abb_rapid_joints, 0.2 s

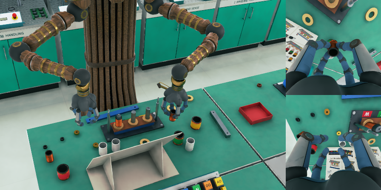R joints 57 82 -88 104 83 -94 -3, 672 -315 209, 0 0 -100, 64 77 0, 53, tips 0 -36 179, 36 0 179, 0 36 179, -36 0 179. L joints 39 89 -96 96 -93 84 -129, 721 171 187, 1 0 -100, -99 11 -1, 33, tips 0 26 178, 26 0 178, 0 -26 178, -26 0 178. Torso joints 336. Base. Camera 1941 -467 1478, -71 26 -65, 30 95 6
T_ROB_R: MoveAbsJ [56.9,82.2,-88.1,104.5,82.9,-93.6,-3.3], vmax, fine, tool0;
T_ROB_R: g_MoveTo 53.2;
T_ROB_R: Set_thumb [0.0,-36.5,178.6];
T_ROB_R: Set_index [35.8,-0.2,178.7];
T_ROB_R: Set_middle [0.1,36.4,178.9];
T_ROB_R: Set_ring [-36.3,-0.4,178.9];
T_ROB_L: MoveAbsJ [39.1,88.8,-96.4,95.7,-92.6,83.5,-129.3], vmax, fine, tool0;
T_ROB_L: g_MoveTo 33.0;
T_ROB_L: Set_thumb [0.0,26.4,177.9];
T_ROB_L: Set_index [26.5,0.0,178.4];
T_ROB_L: Set_middle [0.1,-26.3,178.2];
T_ROB_L: Set_ring [-26.1,0.2,178.4];
Set_torso [336.0];
Set_base [0.0,0.0,0.0];

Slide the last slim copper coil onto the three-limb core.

T_ROB_R: MoveAbsJ [59.5,80.8,-89.3,100.6,80.7,-92.1,-9.3], vmax, fine, tool0;
T_ROB_R: g_MoveTo 53.0;
T_ROB_R: Set_thumb [0.0,-35.8,179.3];
T_ROB_R: Set_index [35.8,-0.2,178.9];
T_ROB_R: Set_middle [0.1,35.8,179.0];
T_ROB_R: Set_ring [-35.8,-0.4,178.2];
T_ROB_L: MoveAbsJ [36.7,89.7,-95.5,99.1,-91.4,84.3,-131.7], vmax, fine, tool0;
T_ROB_L: g_MoveTo 18.5;
T_ROB_L: Set_thumb [0.0,17.7,173.9];
T_ROB_L: Set_index [12.8,-0.8,172.2];
T_ROB_L: Set_middle [-0.9,-12.4,171.2];
T_ROB_L: Set_ring [-12.3,0.3,172.2];
